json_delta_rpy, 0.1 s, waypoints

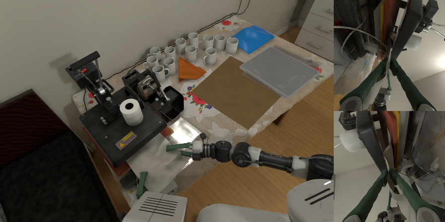R 482 356 915, -3 99 -13, -9 -13 -99, 1. L 343 443 917, 98 18 -11, 8 14 99, 2. Camera 95 205 1779, 57 19 -80, 17 -98 -11

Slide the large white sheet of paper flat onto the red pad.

{"right": {"position": {"x": -11.9, "y": -14.3, "z": -11.4}, "rotation": {"roll": 0.1, "pitch": -0.1, "yaw": -0.6}, "grip": 0.00}, "left": {"position": {"x": -11.5, "y": -14.8, "z": -11.5}, "rotation": {"roll": 0.0, "pitch": -0.1, "yaw": 0.0}, "grip": 0.05}}
